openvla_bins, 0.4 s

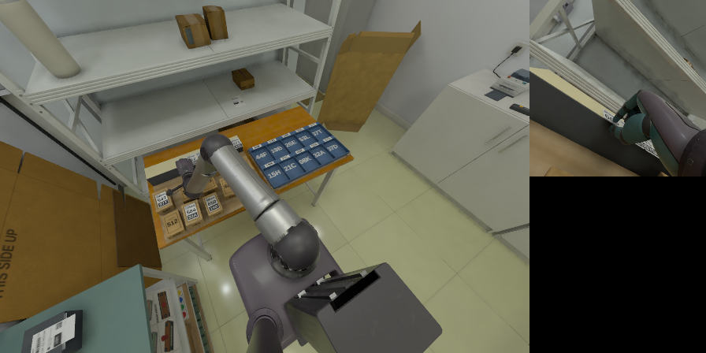R -448 -57 968, -34 -12 93, -34 -91 -24, 0, tips 15 37 125, 16 58 126, 6 44 75, -10 40 66, -21 39 60. Base. Camera 1618, 0 -56 -83

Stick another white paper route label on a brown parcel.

129 129 125 128 128 128 0 128 132 127 128 122 127 128 128 127 128 128 126 128 128 128 128 128 128
